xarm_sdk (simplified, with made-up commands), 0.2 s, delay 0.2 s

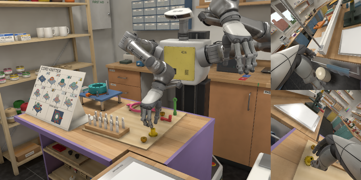R 695 152 919, -1 0 -100, 99 -15 -1, 23, tips 15 31 134, 25 70 135, 7 70 135, -11 44 71. L 681 464 1195, 0 0 -100, -72 -69 0, 104, tips 9 10 133, 25 -112 135, 6 -113 135, -11 -113 131. Base. Camera 1480 651 1362, -77 -57 -30, -58 81 -5
right.set_servo_cartesian([694.9, 152.4, 918.6, -179.3, 0.3, 81.1])
right.set_gripper_position(188)
right.move_thumb(15.3, 30.8, 134.1)
right.move_index(25.2, 69.9, 135.1)
right.move_middle(6.7, 70.1, 135.2)
right.move_ring(-10.6, 43.5, 70.8)
left.set_servo_cartesian([681.3, 464.3, 1195.0, -180.0, 0.2, -46.0])
left.set_gripper_position(850)
left.move_thumb(8.8, 9.9, 133.1)
left.move_index(24.9, -112.4, 134.9)
left.move_middle(6.5, -112.6, 135.3)
left.move_ring(-11.3, -113.2, 131.3)
base.move(0.0, 0.0, 0.0)

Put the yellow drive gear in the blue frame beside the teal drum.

right.set_servo_cartesian([696.8, 153.1, 917.7, -179.7, 0.0, 81.6])
right.move_thumb(15.0, 30.7, 133.9)
right.move_middle(6.5, 69.9, 135.1)
right.move_ring(-10.6, 43.5, 70.6)
left.set_servo_cartesian([681.3, 464.5, 1195.0, -180.0, 0.2, -46.0])
